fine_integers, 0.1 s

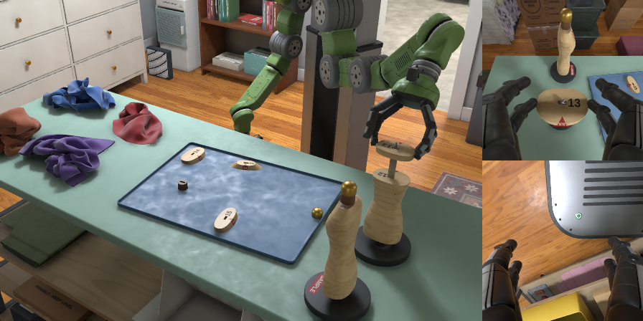R 179 -182 447, 0 0 -100, 0 100 0, 126, tips 18 -74 147, 18 74 147, -18 74 147, -18 -74 147. L 344 723 1063, 65 28 -70, 40 -92 0, 93, tips 18 55 146, 18 -54 146, -18 -47 147, -18 47 147. Base. Camera 1110 1413 1627, -43 -74 -52, -86 51 -1
17880,-18213,44722,-1,-31407,15,12610,1842,-7387,14666,1842,7366,14673,-1842,7366,14673,-1842,-7370,14671,34374,72330,106296,-27063,-5657,-11279,9266,1842,5466,14649,1842,-5400,14649,-1842,-4687,14736,-1842,4734,14736,0,0,0

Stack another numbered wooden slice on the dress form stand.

17890,-18217,44717,-1,-31405,4,12610,1842,-7381,14668,1842,7362,14675,-1842,7362,14675,-1842,-7362,14674,34412,72336,103805,-27061,-5643,-11276,9307,1842,5501,14622,1842,-5428,14647,-1842,-3673,14734,-1842,3721,14740,-2,6,1
